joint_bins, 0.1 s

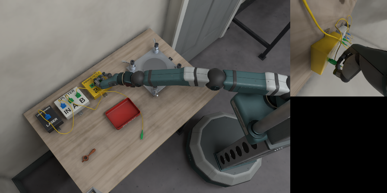R joints -68 85 26 -5 -78, 429 827 72, 82 46 -34, -49 87 0, 0, tips 17 37 106, 19 52 108, 7 44 68. Torso joints 570. Base. Camera -230 821 1199, 39 -17 -91, -27 -96 6

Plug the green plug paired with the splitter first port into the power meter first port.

128 127 131 126 128 1 128 128 128 128 128 128 128 128 128 128 128 128 128
